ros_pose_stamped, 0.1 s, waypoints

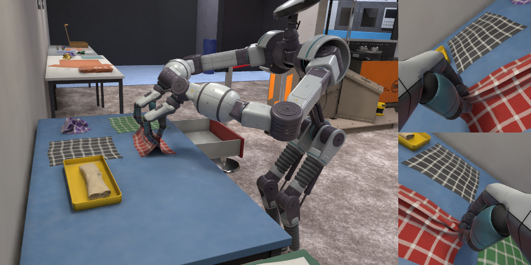R 823 -142 918, 3 -2 -100, 100 -5 3, 0, tips 21 51 152, 29 69 154, 6 65 153. L 836 84 916, 2 1 -100, -100 4 -2, 0, tips 21 -45 154, 29 -63 155, 4 -58 153. Base. Camera 1196 1431 1433, -37 -87 -33, -93 38 4
right_pose: {position: {x: 0.8227, y: -0.1419, z: 0.9176}, orientation: {x: 0.726, y: 0.688, z: 0.004, w: 0.015}}
right_gripper: {position: 0.0000}
right_thumb: {thumb_x: 0.0215, thumb_y: 0.0513, thumb_z: 0.1516}
right_index: {index_x: 0.0291, index_y: 0.0693, index_z: 0.1545}
right_middle: {middle_x: 0.0056, middle_y: 0.0654, middle_z: 0.1527}
left_pose: {position: {x: 0.8364, y: 0.0835, z: 0.9162}, orientation: {x: -0.692, y: 0.722, z: -0.006, w: 0.010}}
left_gripper: {position: 0.0000}
left_thumb: {thumb_x: 0.0214, thumb_y: -0.0448, thumb_z: 0.1538}
left_index: {index_x: 0.0291, index_y: -0.0630, index_z: 0.1550}
left_middle: {middle_x: 0.0044, middle_y: -0.0583, middle_z: 0.1533}
base: {forward: 0.0000, left: 0.0000, turn_left: 0.000}

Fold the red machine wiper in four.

right_pose: {position: {x: 0.8258, y: -0.1426, z: 0.9448}, orientation: {x: 0.736, y: 0.677, z: 0.000, w: 0.010}}
right_thumb: {thumb_x: 0.0252, thumb_y: 0.0766, thumb_z: 0.1406}
right_index: {index_x: 0.0294, index_y: 0.0495, index_z: 0.1462}
right_middle: {middle_x: 0.0061, middle_y: 0.0592, middle_z: 0.1492}
left_pose: {position: {x: 0.8367, y: 0.0843, z: 0.9434}, orientation: {x: -0.682, y: 0.731, z: 0.001, w: 0.007}}
left_thumb: {thumb_x: 0.0255, thumb_y: -0.0791, thumb_z: 0.1391}
left_index: {index_x: 0.0285, index_y: -0.0391, index_z: 0.1440}
left_middle: {middle_x: 0.0067, middle_y: -0.0503, middle_z: 0.1487}
base: {forward: 0.0003, left: 0.0001, turn_left: 0.000}
